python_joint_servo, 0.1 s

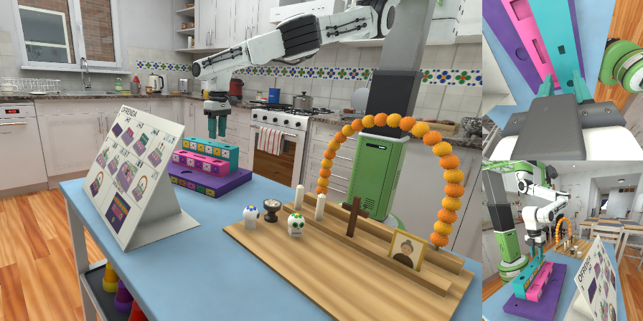R joints 0 76 103 85 -77 -76 -4, 669 -356 167, -1 -1 -100, -99 -10 1, 39. Torso joints 565. Base. Camera 1300 370 375, -69 -65 -30, -70 71 6
arm.servo_j([-0.001, 1.324, 1.798, 1.478, -1.352, -1.323, -0.062])
arm.gripper.move(0.039)
torso.move(0.565)
base.move(0.000, 0.000, 0.000)

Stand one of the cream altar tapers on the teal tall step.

arm.servo_j([-0.151, 1.332, 1.836, 1.579, -1.381, -1.308, 0.166])
arm.gripper.move(0.038)
